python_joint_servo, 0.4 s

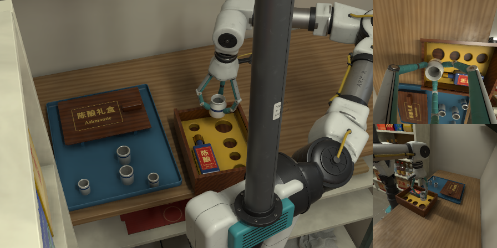R joints 125 60 -114 112 -82 83 93, 489 -244 125, 13 -2 -99, -72 69 -11, 43, tips 0 -29 199, 24 14 199, -24 14 199. Torso joints 288. Base. Camera -424 403 1223, 59 -35 -73, -51 -86 0
arm.servo_j([2.181, 1.053, -1.983, 1.959, -1.434, 1.457, 1.617])
arm.gripper.move(0.043)
arm.move_thumb(0.000, -0.029, 0.199)
arm.move_index(0.024, 0.014, 0.199)
arm.move_middle(-0.024, 0.014, 0.199)
torso.move(0.288)
base.move(0.000, 0.000, 0.000)

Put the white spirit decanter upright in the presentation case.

arm.servo_j([2.130, 1.102, -2.014, 1.982, -1.505, 1.424, 1.663])
arm.gripper.move(0.028)
arm.move_thumb(0.000, -0.016, 0.196)
arm.move_index(0.007, 0.004, 0.194)
arm.move_middle(-0.007, 0.003, 0.194)
